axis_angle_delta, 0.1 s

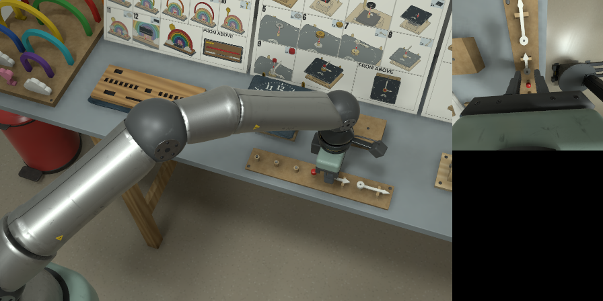R 540 -452 48, 0 0 -100, -100 0 0, 28. Camera -97 -570 1150, 47 27 -84, 37 -93 -9

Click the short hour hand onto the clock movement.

position: 0.1 0.0 -1.2
